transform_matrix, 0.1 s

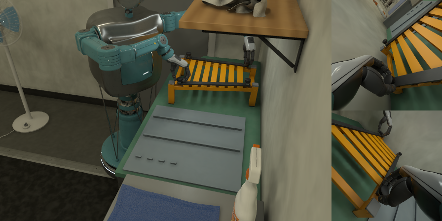R 396 105 149, 0 -1 -100, 63 78 -1, 27, tips 14 26 124, 23 68 125, 6 67 125. L 457 534 149, -1 1 -100, -89 46 1, 28, tips 16 -26 124, 24 -68 125, 7 -68 125. Base. Camera 1431 -701 852, -68 47 -57, 57 82 -1
right matrix: -0.776 0.630 0.003 0.396 0.630 0.776 -0.010 0.105 -0.008 -0.006 -1.000 0.149; gripper: 0.027; thumb: 0.014 0.026 0.124; index: 0.023 0.068 0.125; middle: 0.006 0.067 0.125
left matrix: -0.459 -0.888 -0.007 0.457 -0.888 0.459 0.005 0.534 -0.002 0.008 -1.000 0.149; gripper: 0.028; thumb: 0.016 -0.026 0.124; index: 0.024 -0.068 0.125; middle: 0.007 -0.068 0.125
base: 0.000 0.000 0.000

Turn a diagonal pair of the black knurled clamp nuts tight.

right matrix: -0.961 0.278 -0.002 0.397 0.278 0.961 -0.004 0.105 0.000 -0.004 -1.000 0.149; gripper: 0.030; thumb: 0.014 0.024 0.124; index: 0.023 0.069 0.125; middle: 0.006 0.069 0.125
left matrix: -0.073 -0.997 -0.001 0.458 -0.997 0.073 -0.001 0.533 0.001 0.000 -1.000 0.150; gripper: 0.031; thumb: 0.016 -0.024 0.124; index: 0.023 -0.070 0.125; middle: 0.007 -0.070 0.125
